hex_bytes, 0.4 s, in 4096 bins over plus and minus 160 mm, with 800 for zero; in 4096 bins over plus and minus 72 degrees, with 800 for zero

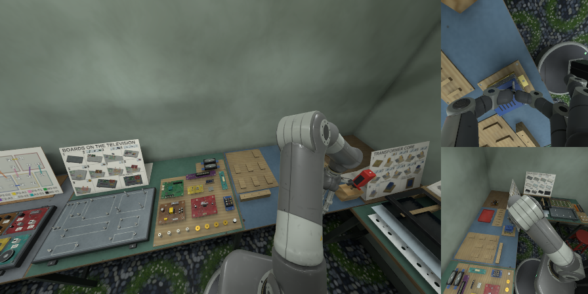R 508 716 412, -2 100 -2, -38 -2 -93, 1, tips 0 -15 158, 30 100 174, 0 10 160, -30 100 173. Base. Camera 824, 0 68 73, 100 0 0

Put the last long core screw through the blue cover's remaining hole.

8007FE81C800800800FF8800800800800800800800800800800800800800800800
